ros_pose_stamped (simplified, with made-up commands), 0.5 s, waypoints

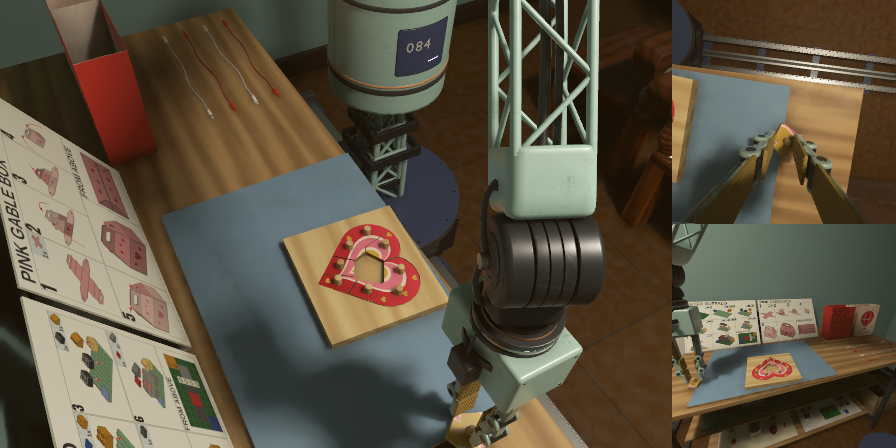R 875 -392 55, 0 0 -100, 100 -1 0, 33. Base. Camera 1086 -704 827, -58 30 -76, 46 89 0
pose: {position: {x: 0.8749, y: -0.3920, z: 0.0550}, orientation: {x: -0.710, y: -0.704, z: 0.000, w: 0.002}}
gripper: {position: 0.0332}
base: {forward: 0.0000, left: 0.0000, turn_left: 0.000}

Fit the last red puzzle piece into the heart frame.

pose: {position: {x: 0.8755, y: -0.3923, z: 0.0439}, orientation: {x: -0.710, y: -0.704, z: 0.000, w: 0.001}}
gripper: {position: 0.0002}
base: {forward: -0.0001, left: 0.0000, turn_left: 0.000}
